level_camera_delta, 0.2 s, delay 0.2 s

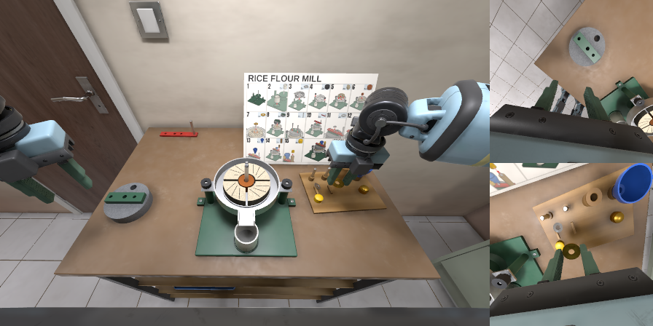R 256 380 291, 0 100 0, 100 0 -5, 32. L -335 273 190, -1 100 0, 86 0 52, 51. Base. Head 0 47. Camera 474, 0 73 68, 100 0 0

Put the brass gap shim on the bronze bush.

R403440493500475500497 L500501500 B500500500 E500499
